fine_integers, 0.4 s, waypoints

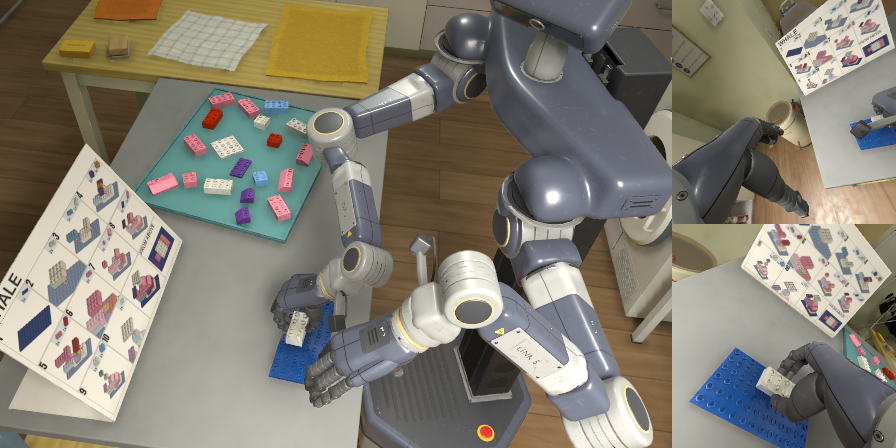R 448 169 46, 0 0 -100, 94 -34 0, 26, tips 15 26 124, 23 67 125, 6 67 125, -10 43 56, -22 42 51. L 390 405 281, 0 0 -100, -100 0 0, 96, tips 15 12 123, 21 -106 124, 4 -106 125, -13 -107 122, -28 -104 102. Base. Camera 508 794 1034, -13 -66 -74, -99 13 5
44820,16873,4578,25677,18050,-15,2590,1537,2622,12397,2310,6720,12503,620,6704,12528,-999,4313,5581,-2203,4230,5079,39031,40534,28053,22193,-22176,0,9600,1507,1204,12307,2107,-10568,12423,401,-10621,12530,-1251,-10689,12155,-2811,-10437,10222,0,0,0

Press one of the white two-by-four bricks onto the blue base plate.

44824,16985,3904,25683,18076,46,1101,1637,5022,11697,2170,5439,12122,573,5419,12070,-1010,4337,5570,-2169,4230,5069,39051,40486,28061,22201,-22188,-2,9600,1507,1204,12307,2107,-10568,12423,400,-10621,12530,-1251,-10689,12155,-2811,-10437,10222,1,-1,1
